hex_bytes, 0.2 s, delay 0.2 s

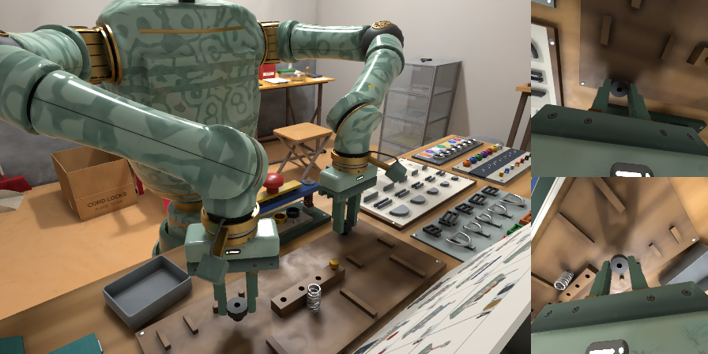R -48 351 341, -1 100 1, -99 -1 -10, 28. L 148 364 555, 1 100 0, -80 0 -60, 29. Base. Camera 1199, -1 43 90, 100 2 0

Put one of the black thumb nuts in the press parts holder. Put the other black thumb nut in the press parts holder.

8017FB81D7FB7F780A98E7FD7FD8098008008009A3800800800
